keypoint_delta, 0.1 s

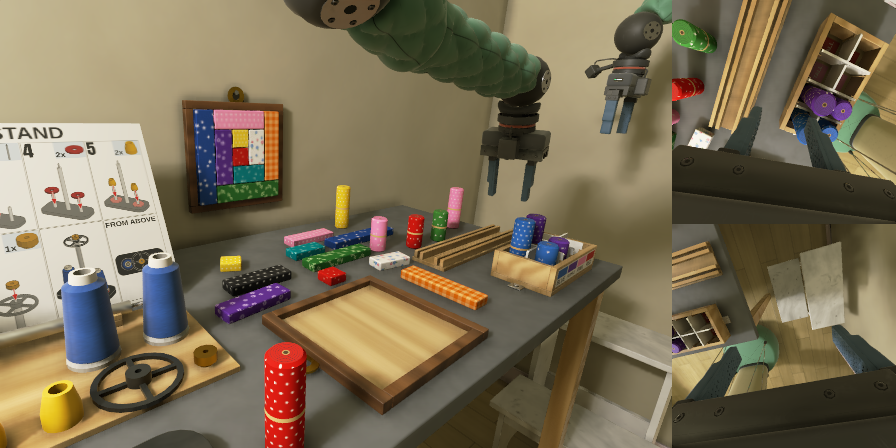R 671 29 983, 0 100 0, 76 0 65, 110. L 351 154 777, 11 99 13, 78 0 -63, 53. Base. Camera 317, 1 29 96, 100 -5 0

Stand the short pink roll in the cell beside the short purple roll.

R500500500 L450504518495501495495501495 B500500500
